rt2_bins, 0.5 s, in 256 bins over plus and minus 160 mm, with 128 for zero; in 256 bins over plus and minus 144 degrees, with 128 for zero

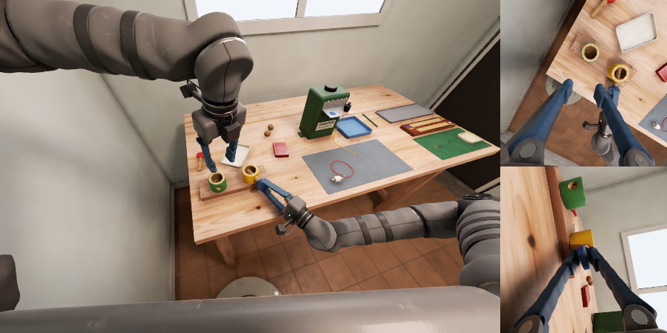R 445 -70 56, 77 63 -4, 7 -1 100, 18. L 401 61 247, 11 13 -99, 62 -78 -3, 42. Camera 98 -3 573, 65 -3 -76, -4 -100 0

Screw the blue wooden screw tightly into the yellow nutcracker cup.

0 129 128 128 155 148 132 239 128 128 128 128 128 128 168
